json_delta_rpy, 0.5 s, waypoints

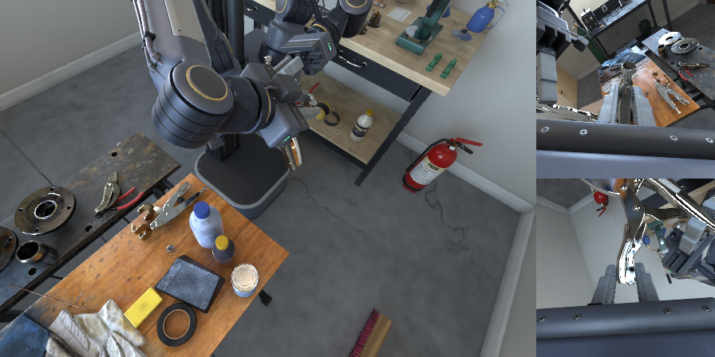R 438 -323 413, 18 87 -46, -91 32 25, 24. L 333 -279 378, -15 -95 -29, -80 28 -52, 17. Camera 579 -636 717, -28 44 -86, 77 63 7

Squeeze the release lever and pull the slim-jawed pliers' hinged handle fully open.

{"right": {"position": {"x": 0.1, "y": -1.3, "z": 1.4}, "rotation": {"roll": 0.3, "pitch": 0.3, "yaw": -0.1}, "grip": 0.36}, "left": {"position": {"x": -1.0, "y": 0.3, "z": 0.6}, "rotation": {"roll": -0.5, "pitch": -0.6, "yaw": -0.1}, "grip": 0.00}}
